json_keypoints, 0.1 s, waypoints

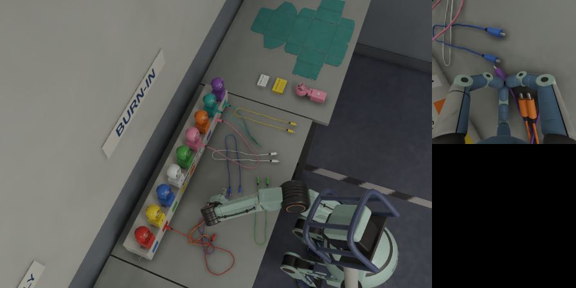R 536 70 8, 6 -59 -80, -8 80 -59, 5, tips 0 -9 131, 10 5 132, -10 5 132. Base. Camera 211 709 1868, 22 -42 -88, -92 -40 -4
{"arm": {"points": [528.6, 141.0, 104.2, 537.2, 60.0, 15.2, 535.0, 80.2, 0.2], "thumb": [0.0, -9.4, 130.8], "index": [10.4, 5.5, 131.8], "middle": [-9.8, 4.6, 131.8]}, "base": [0.0, 0.0, 0.000]}

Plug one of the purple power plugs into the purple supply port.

{"arm": {"points": [528.6, 141.0, 107.9, 536.8, 62.0, 17.4, 535.2, 78.0, 5.5], "thumb": [0.0, -7.9, 130.2], "index": [4.8, 2.7, 128.1], "middle": [-4.6, 2.6, 128.4]}, "base": [0.3, 0.0, 0.001]}
